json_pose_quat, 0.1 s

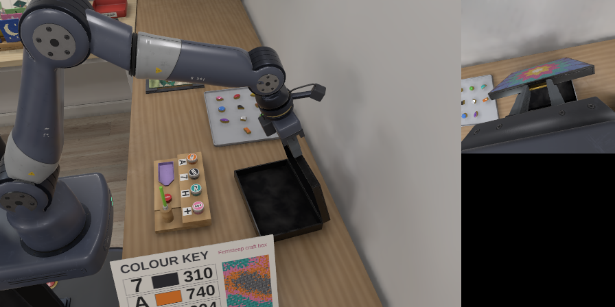R 638 1 200, 36 4 -93, 11 -99 0, 36. Base. Camera 411 -554 758, 11 70 -70, 98 -17 -2
{"arm": {"position": [0.638, 0.001, 0.200], "rotation": [0.012, -0.982, -0.053, -0.182], "gripper": 0.036}, "base": [0.000, 0.000, 0.000]}

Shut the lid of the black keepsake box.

{"arm": {"position": [0.603, -0.003, 0.187], "rotation": [0.015, -0.982, -0.052, -0.179], "gripper": 0.033}}
